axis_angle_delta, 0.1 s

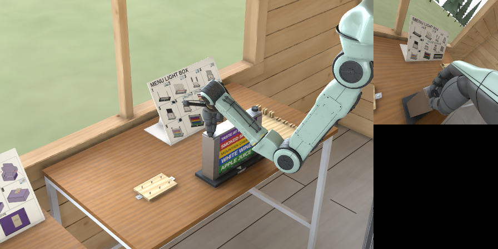R 557 -259 241, 0 1 -100, 8 -100 -1, 18, tips 17 37 148, 31 73 150, 7 74 149, -13 52 68. Base. Camera 225 1484 1344, 20 -83 -52, -97 -23 -1

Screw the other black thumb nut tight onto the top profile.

position: -0.2 0.0 0.1; rotation: 0.00 0.00 -1.00 8.0; gripper: 0.3; thumb: 0.8 3.4 -1.3; index: -0.3 -1.8 -0.7; middle: 0.0 -1.5 -0.7; ring: 0.0 0.0 0.0
base: 0.0 0.0 0.0
